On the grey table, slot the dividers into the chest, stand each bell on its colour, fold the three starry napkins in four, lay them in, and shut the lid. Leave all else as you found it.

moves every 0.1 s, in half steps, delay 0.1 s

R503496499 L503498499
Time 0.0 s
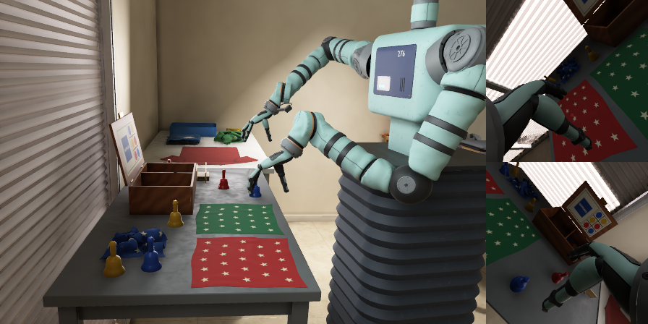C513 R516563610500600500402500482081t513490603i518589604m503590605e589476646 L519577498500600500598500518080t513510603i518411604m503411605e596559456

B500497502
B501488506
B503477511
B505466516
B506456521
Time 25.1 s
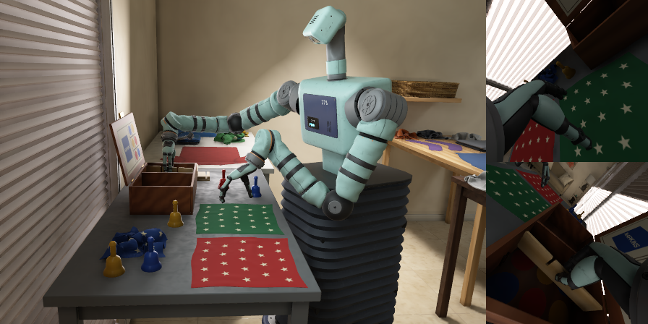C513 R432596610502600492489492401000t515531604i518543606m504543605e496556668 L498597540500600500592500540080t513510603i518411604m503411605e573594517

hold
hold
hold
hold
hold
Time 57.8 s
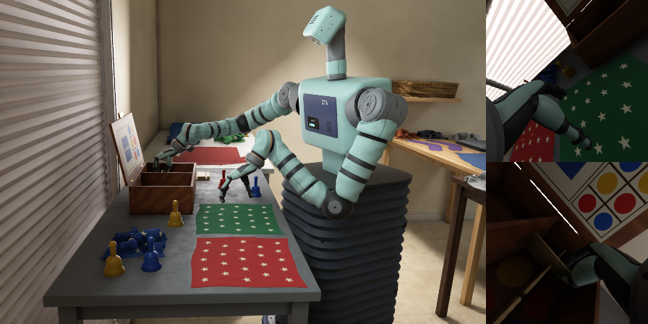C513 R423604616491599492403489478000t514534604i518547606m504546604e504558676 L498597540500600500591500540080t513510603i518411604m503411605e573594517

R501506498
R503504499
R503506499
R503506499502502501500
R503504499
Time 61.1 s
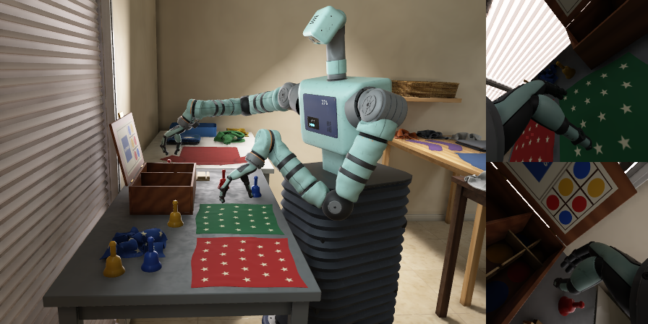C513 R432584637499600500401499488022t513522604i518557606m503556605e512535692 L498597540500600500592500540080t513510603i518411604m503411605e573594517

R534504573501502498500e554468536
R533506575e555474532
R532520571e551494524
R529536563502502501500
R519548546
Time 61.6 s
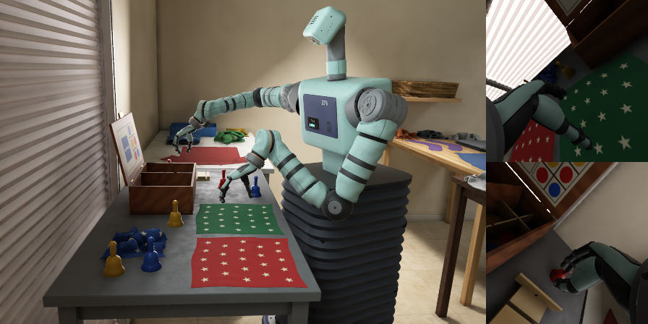C513 R440587655500600499401500489022t513522604i518557606m503556605e524530699 L498597540500600500591500540080t513510603i518411604m503411605e573594517

R511554526
R505542512
R505526506
R505510504
hold
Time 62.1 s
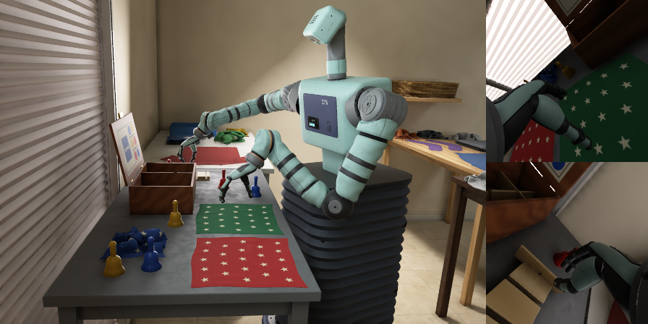C513 R443599663500600500400500490022t513522604i518557606m503556605e529537700 L498598540501600500591500540080t513510603i518411604m503411605e573594517

R503496499
hold
hold
R503504499t500502501i500497500m500497500
R503514499t500502499i500497499m500499499
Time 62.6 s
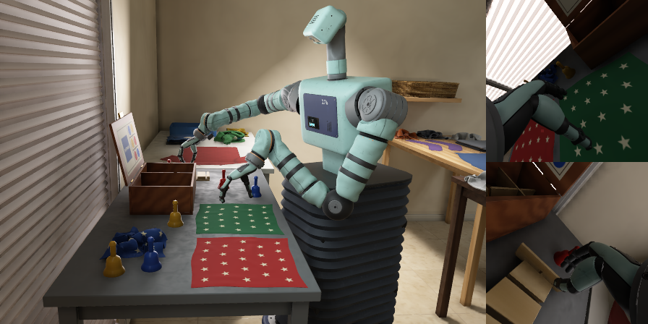C513 R443600663500600500400500490021t513523604i518556606m503556605e529538699 L498597540500600500592500540080t513510603i518411604m503411605e573594517

R503520499t500507498i500494498m500497499
R503524499t500502500i500498500m500499500
R503520499501500498500t500505500i500497500m500498500
R501512498t501508498i499495499m500497499
R503504499t500498500i500501500m500500501
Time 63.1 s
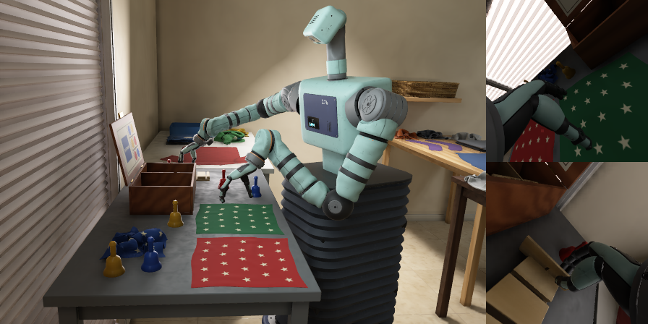C513 R443606663500600500401500490012t513528604i518551605m504553605e529542698 L498597540500600500591500540080t513510603i518411604m503411605e573594517

Rt499495501m500501501
hold
hold
Rt500503501i500497500m500496500
Rt501508499m500495499
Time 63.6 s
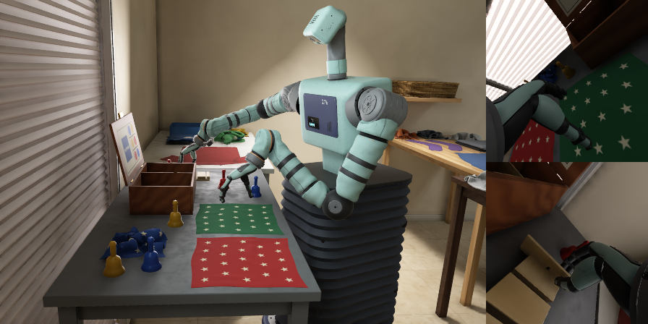C513 R443607663501600500401501490016t513525604i518553605m503553606e529543698 L498597540500600500592500540080t513510603i518411604m503411605e573594517

Rt501509498i500497500m500494498
Rt502511497i500496500m500494498
Rt501509498i500496500m500495498
Rt501508498i500495499m500495498
Rt501509497i500494498m500494497
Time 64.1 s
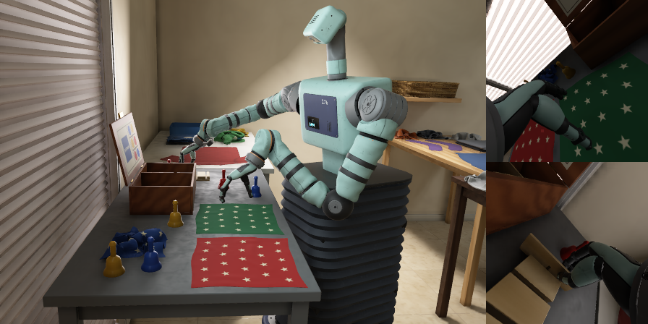C513 R443607663501600500401501490000t514535603i518548605m503547604e529543698 L498597540500600500592500540080t513510603i518411604m503411605e573594517

Rt501512495i499493497
Rt501513494m501493496
Rt501514494
hold
hold
R503480499
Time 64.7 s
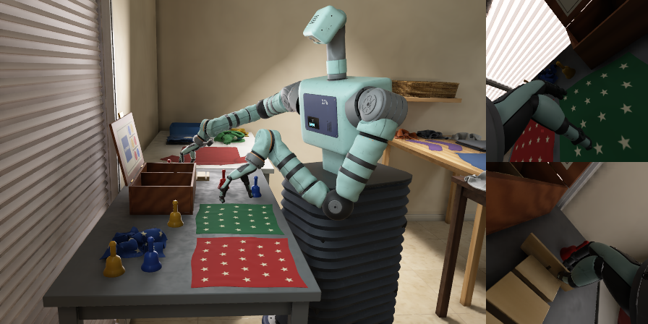C513 R443607663501600500401501490000t514535603i517547605m504547604e529543698 L498597540500600500592500540080t513510603i518411604m503411605e573594517

R503460499
R503440497
R502424492
R503416484
R501416477
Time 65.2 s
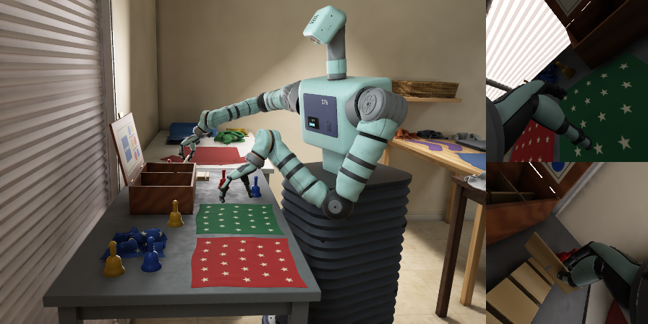C513 R443593661500600500400500490000t514536603i517548605m504546603e528530700 L498597540500600500592500540080t513510603i518411604m503411605e573594517

R499424462
R500436448497500501500
R498458432497498503500
R497482422497498503500
R495492415497498503500
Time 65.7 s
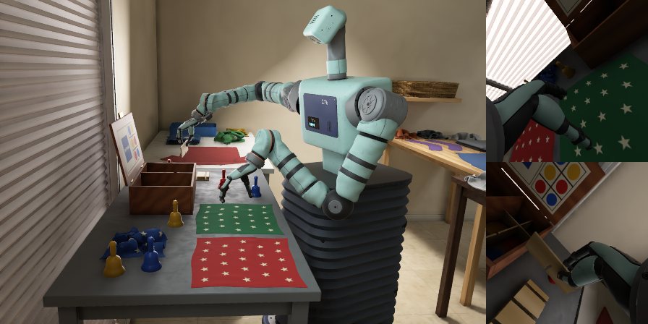C513 R442577647499600499401499489000t514536603i517548605m504546603e520520697 L498597540500600500591500540080t513510603i518411604m503411605e573594517

R495496415497498503500e449528474 Le498502499
R497496415497498503500e454562473
R497496415497498503500
R497500422496498505500
R499504435
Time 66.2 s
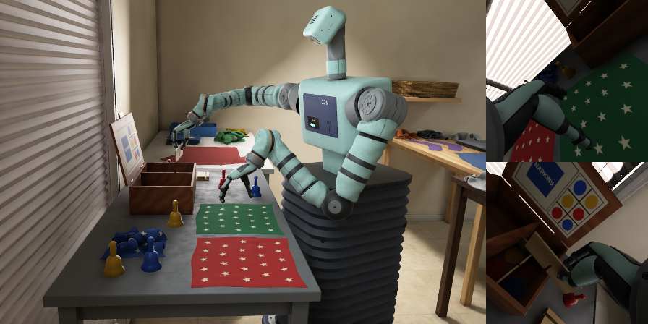C513 R440577626497600497401496488000t514536603i517548605m504546603e509529691 L498597540500600500592500540080t513510603i518411604m503411605e573594517

R501510463
R502516486
R503510497
hold
R502496501
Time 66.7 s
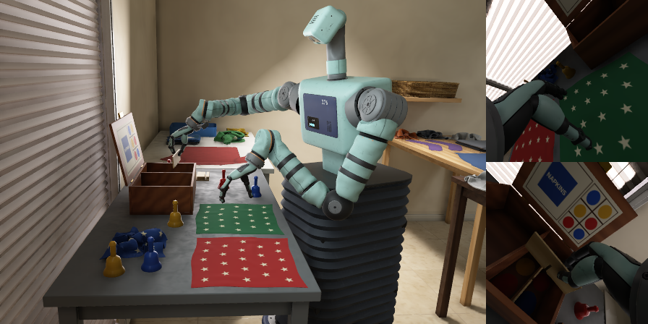C513 R439581617495600496401495488000t514536603i517548605m504546603e504538686 L498597540500600500592500540080t513510603i518411604m503411605e573594517

hold
hold
R502498501499496502500
R502500501499494504500
R504502501497492503500
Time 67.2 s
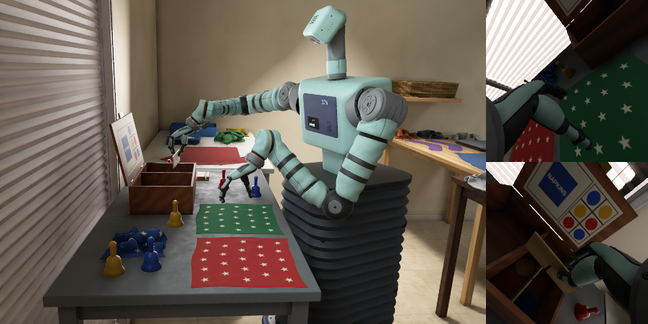C513 R439581617494600495401494486000t514536603i517548605m504546603e505538686 L498598540500600500591500540080t513510603i518411604m503411605e573594517

R504502501497488503500
R502506501499486504500
R503510499499488504500
R503516499
R503520499
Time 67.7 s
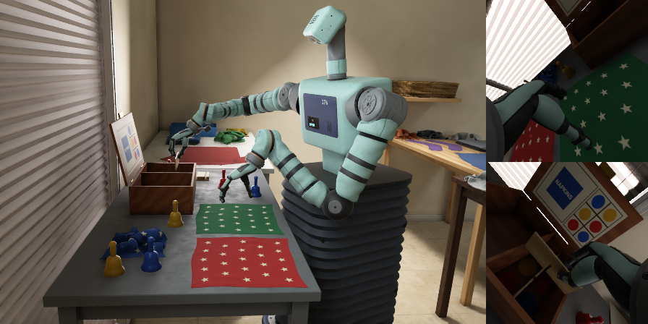C513 R439584617492599493403490476000t514536603i517548605m504546603e508538688 L498597540500600500592500540080t513510603i518411604m503411605e573594517

R503522499
R504522499
R504522501
R502522501
R503522499499500502500
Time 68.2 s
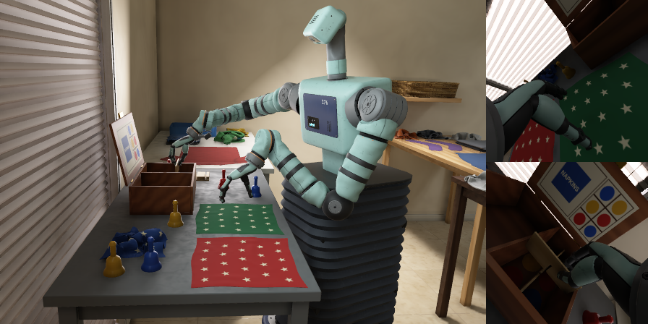C513 R439592618492599493403490476000t514536603i517548605m504546603e509544687 L498597540500600500592500540080t513510603i518411604m503411605e573594517

R503520499
R503518499
R503516499
R503510499
R503504499
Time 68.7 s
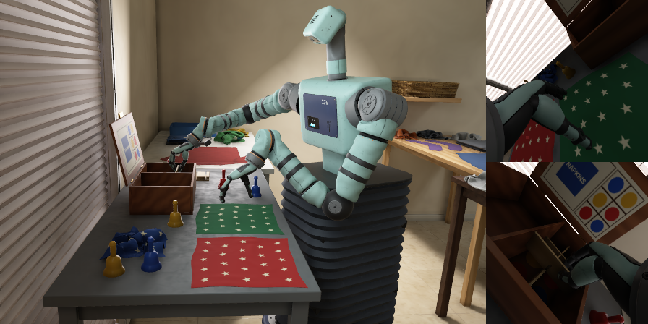C513 R439598617491599492403490476000t514536603i517548605m504546603e510548686 L498597540500600500592500540080t513510603i518411604m503411605e573594517

R503500499
hold
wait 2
R502498501
R502502501
R504504499
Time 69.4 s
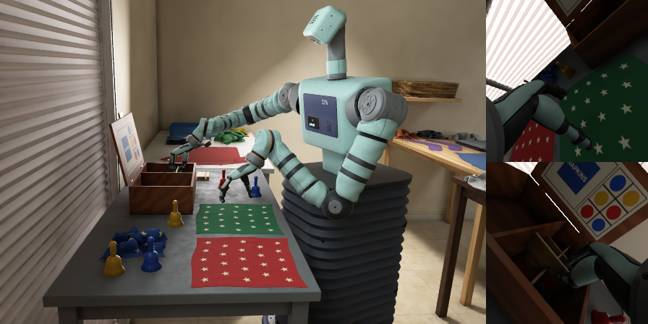C513 R439599618491599493404490476000t514536603i517548605m504546603e510549686 L498597540500600500592500540080t513510603i518411604m503411605e573594517

R504504499
R503506499
R503506499500500500500
R503506499
R503508499
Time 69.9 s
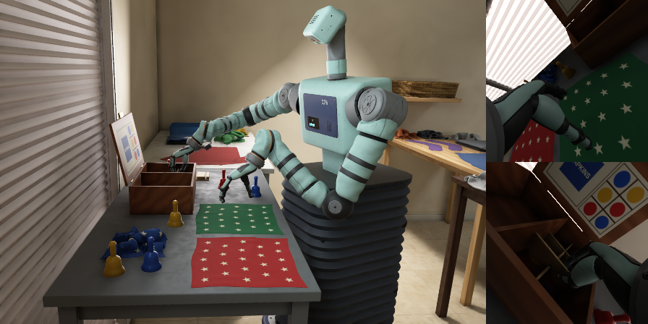C513 R439601618491599493403490476000t514536603i517548605m504546603e510550686 L498597540500600500591500540080t513510603i518411604m503411605e573594517

R503508499
R502506501
R502506501
R503508499
R503508499
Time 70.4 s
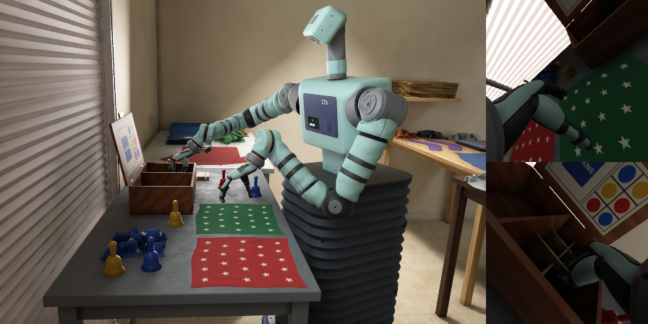C513 R439605618491599492403490476000t514536603i517548605m504546603e511553685 L498597540500600500592500540080t513510603i518411604m503411605e573594517

R504506499
R504506499
R503504499
R502502501
R502500501
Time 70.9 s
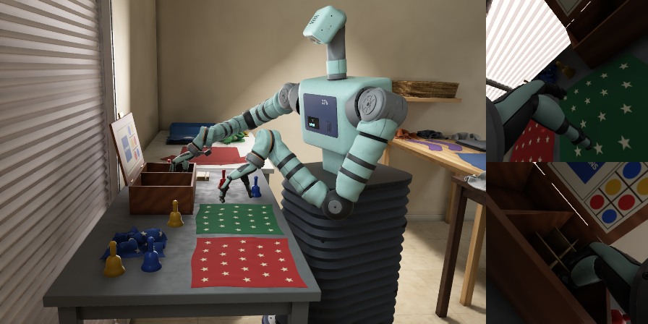C513 R439607618491599492403490476000t514536603i517548605m504546603e512554685 L498597540500600500592500540080t513510603i518411604m503411605e573594517

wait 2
Rt500507498i500496499m500497499
R503498499t500499500i500499500m500499500
Ri500501500m500501500
Rt500499500i500502500m500502500
Rt500499500i500503500m500503500
